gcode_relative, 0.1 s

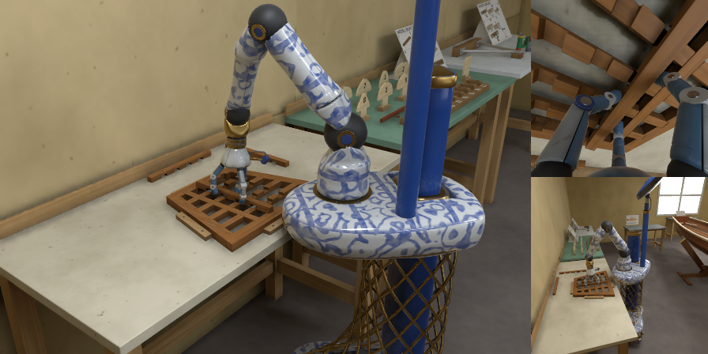R 335 -209 40, 7 7 -100, 73 68 10, 67, tips 0 -5 145, 52 29 147, -53 28 147. Base. Camera 472 1311 791, -14 -90 -42, -99 16 -1

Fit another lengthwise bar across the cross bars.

G91 G1 X-0.5 Y-1.4 Z0.6 A0.0 B0.0 C0.0 S52.5
